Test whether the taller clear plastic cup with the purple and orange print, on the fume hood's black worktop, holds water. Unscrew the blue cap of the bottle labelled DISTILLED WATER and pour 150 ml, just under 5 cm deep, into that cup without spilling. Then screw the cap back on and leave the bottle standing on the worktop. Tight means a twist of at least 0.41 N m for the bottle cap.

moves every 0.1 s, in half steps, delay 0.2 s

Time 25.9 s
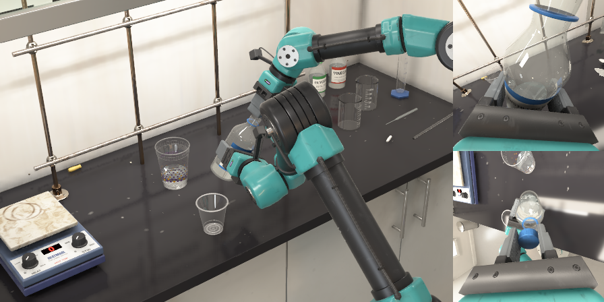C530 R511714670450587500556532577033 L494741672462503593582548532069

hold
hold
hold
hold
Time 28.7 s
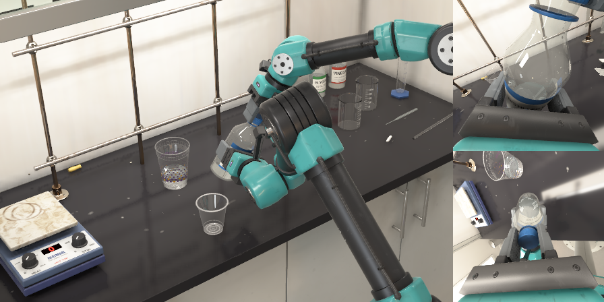C530 R508719671450587500582547533033 L494741672463503593582548532069

R501502498448588499500
R501502498448588499500
R501502498448590499500
R501502498450588501500
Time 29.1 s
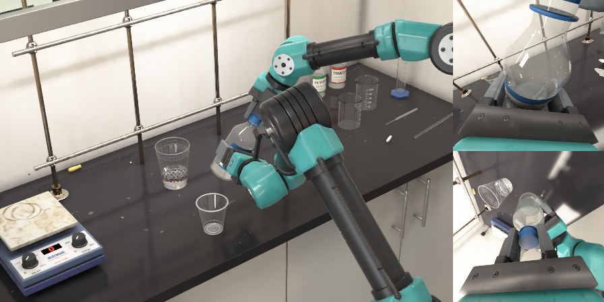C530 R509719671450587500579545458033 L494741672463503593582548532069

R500502497450588501500
R500502497450588501500
R498500499450588501500 L500500500500500497500
R498500499448590499500
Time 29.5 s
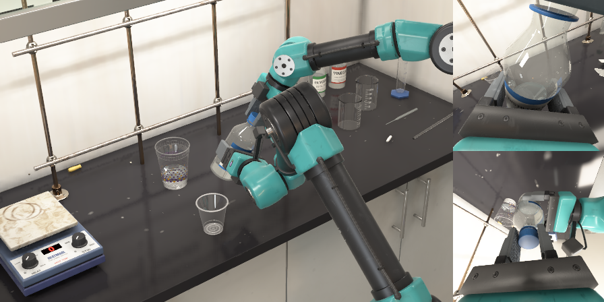C530 R509720670450587500531518407033 L494741672463502593582548532069

R498500499450588501500
R498500499450588501500
R498500499450588501500
R498500499450590501500
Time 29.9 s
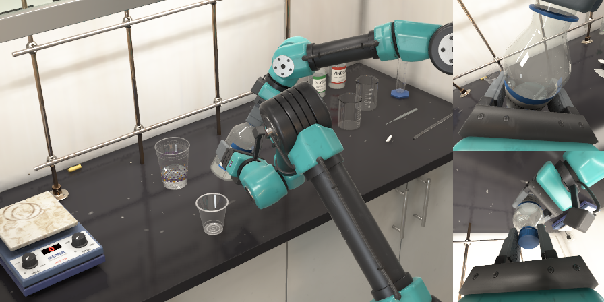C530 R509720670451587500466481408033 L494741672463503593582547531069

R498498499452588502500
R497498500450588501500
R497498500449590502500
R497500500452590502500
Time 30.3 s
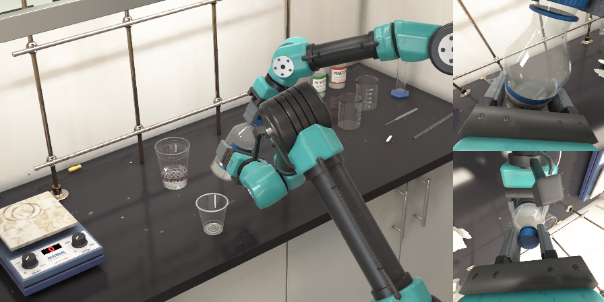C530 R508720670450587500420455460033 L494741672463502593582547531069

R499498502452586502500
R498500503459574502500
R499498502469558502500
R499498502476546502500
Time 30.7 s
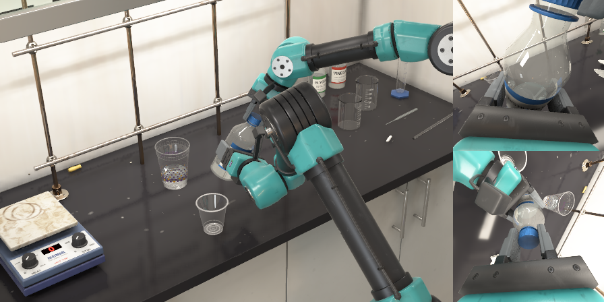C530 R508720670450587500418453534033 L494741672463503593582547531069

R499498502479540502500
R499500502482534501500
R499498502486528502500
R499498502490518503500
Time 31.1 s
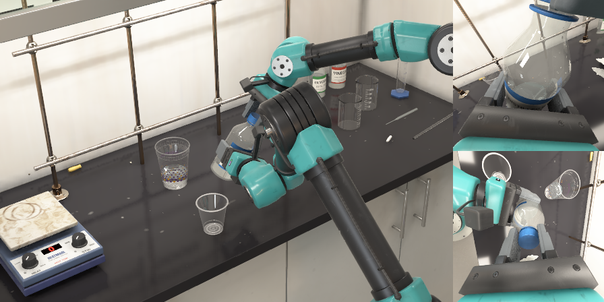C530 R508720670450587500436464568033 L494741672465504594583547529069

hold
hold
hold
hold
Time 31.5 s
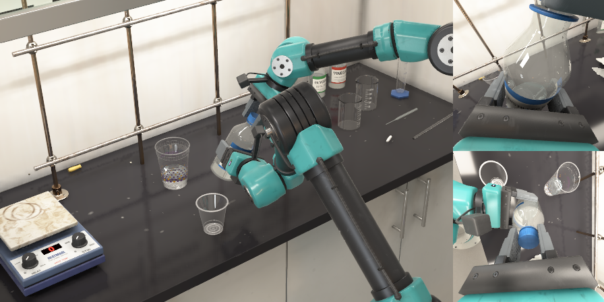C530 R508719670450587500444468576033 L494741672465504594583547529069

hold
R500500500497506500500
R500500500497504500522
R500500500497504500500
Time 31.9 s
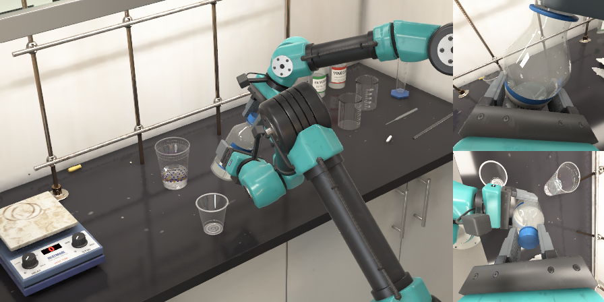C530 R508719670450587500444467576033 L494741672465504593583547529069

hold
R500500500
hold
hold
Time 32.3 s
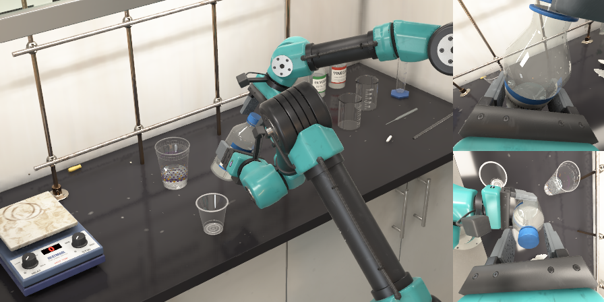C530 R508719670450587500445468577055 L494741672463503593583547532069

R503496500
R508484499
R517470500
R530456502
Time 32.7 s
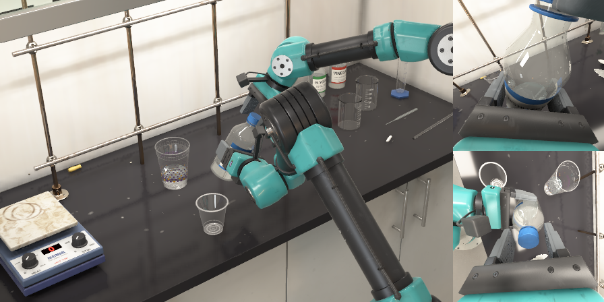C530 R508719670450587500446468578055 L494741672463503593583547532069

R545446503500502500540 L506500499
R562442500500504500500 L517504500499500494500
R573442501500506500500 L535510503499500487500
R579440503500508500500 L555518506500502480500
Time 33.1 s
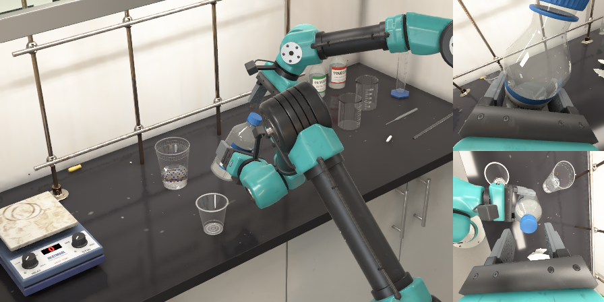C530 R514710670450586500446468578058 L494741672463503593583547531069

R576444504500506497500 L571524508500504473500
R568452502500506497500 L579526508500504470500
R558460502500506500500 L584528507498504469500
R543470502 L587528507498504469500
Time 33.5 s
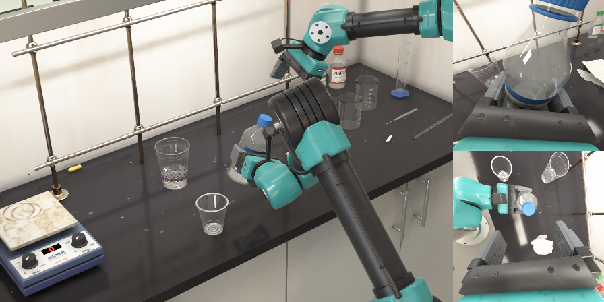C530 R531698671450587503450469581094 L505745673465508593589534530069

R526482502 L584526507500502470500
R512492501 L580526509500502470500
L567528507499504474500
L542532503499502484500
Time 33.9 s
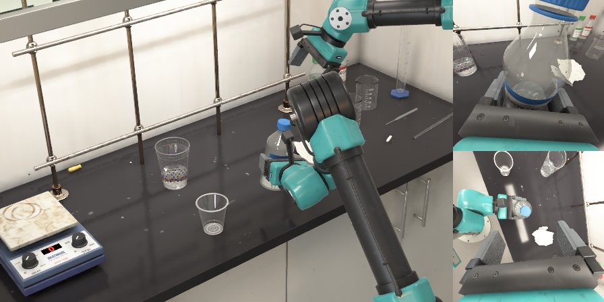C530 R540691671450587504452468582094 L524751675470517594595513528069

L519532501500502493500
L506526502
L500516500
L500510500
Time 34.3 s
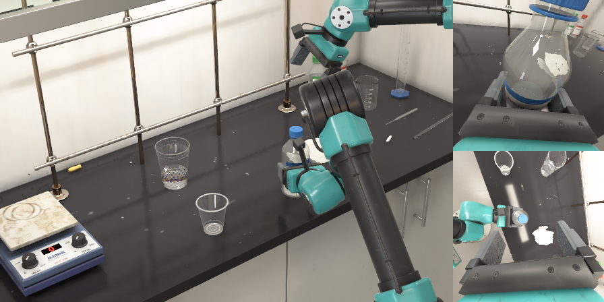C530 R541691671450587504452469582094 L534758676474521594597500526069

hold
hold
hold
L500500500500500500525
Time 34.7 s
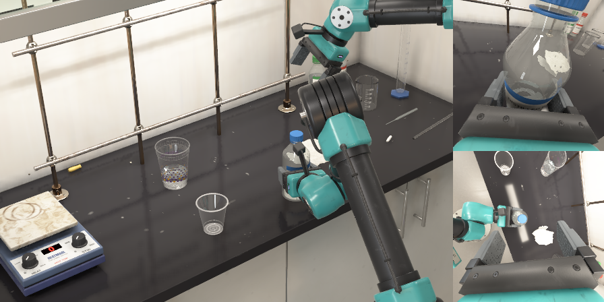C530 R541691671450587504452469582094 L534760676475520595597500526069

hold
hold
hold
hold
